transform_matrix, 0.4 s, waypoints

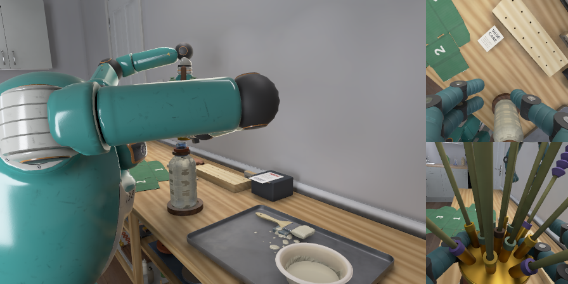R 316 283 283, -12 98 -18, 98 15 14, 71, tips 0 -39 147, 12 67 147, -12 32 147. L 352 509 323, -1 0 -100, 92 -40 -1, 30, tips 0 24 146, 12 -22 147, -12 -23 147. Base. Camera 211 -711 447, 20 96 -21, 98 -21 -3
right matrix: -0.168 0.978 -0.122 0.316 0.159 0.149 0.976 0.283 0.973 0.145 -0.180 0.283; gripper: 0.071; thumb: 0.000 -0.039 0.147; index: 0.012 0.067 0.147; middle: -0.012 0.032 0.147
left matrix: 0.401 0.916 -0.009 0.352 0.916 -0.401 0.002 0.509 -0.002 -0.009 -1.000 0.323; gripper: 0.030; thumb: 0.000 0.024 0.146; index: 0.012 -0.022 0.147; middle: -0.012 -0.023 0.147
base: 0.000 0.000 0.000

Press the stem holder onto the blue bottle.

right matrix: -0.168 0.978 -0.122 0.305 0.161 0.149 0.976 0.282 0.973 0.144 -0.183 0.281; gripper: 0.056; thumb: 0.000 -0.029 0.146; middle: -0.012 0.017 0.145
